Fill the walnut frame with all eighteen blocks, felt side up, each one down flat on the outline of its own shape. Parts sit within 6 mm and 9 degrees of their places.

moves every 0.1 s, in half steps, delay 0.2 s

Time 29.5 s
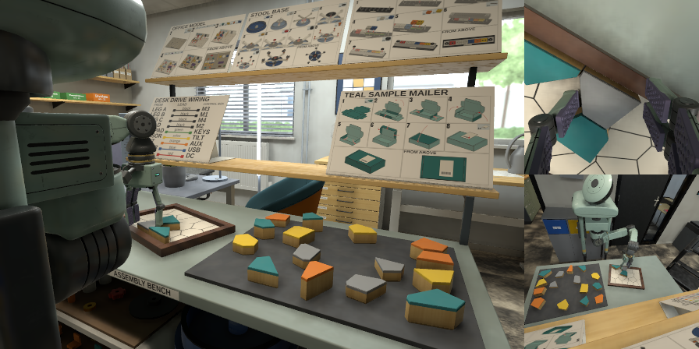C510 R424566437500600500403500524066e356524380

R568472455500472500500e524448510
R583486444500462500500e531440512
R587494441500454500500e532446517
R589498440499450498500e534470536
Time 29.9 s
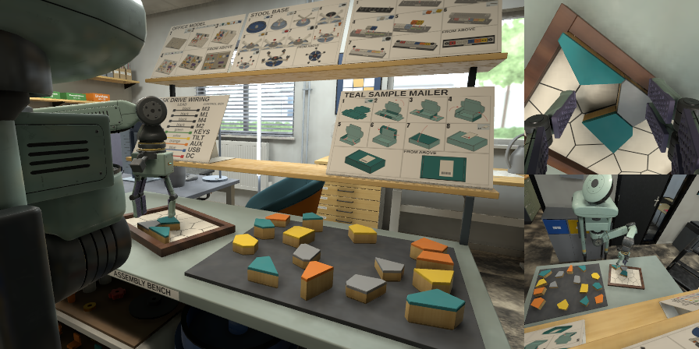C510 R435559430500600500400500509071e359515381

R585500441498450499500e536490552
R587502441499450498500e543504567
R589502440499450498500e553512578
R589500440499450498500e564500575
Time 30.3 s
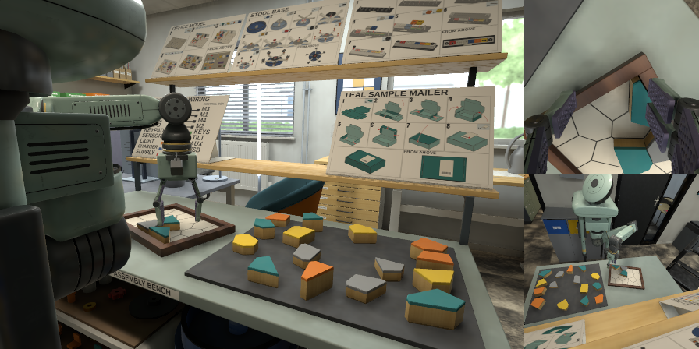C510 R454558417499600500404499472071e367507388

R589500440499450498500e574494572
R589500440499450498500e585498575
R587500441499452498500e596506576
R587502441499452498500e606512575
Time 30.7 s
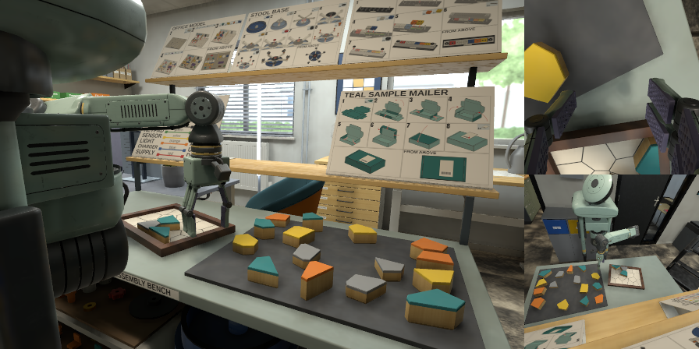C510 R472558404499600501421500439071e381507404

R587504443499452498500e614514568
R582506446498458499500e613516556
R570510454498468499500e595510538
R549516467499480498500e568514526
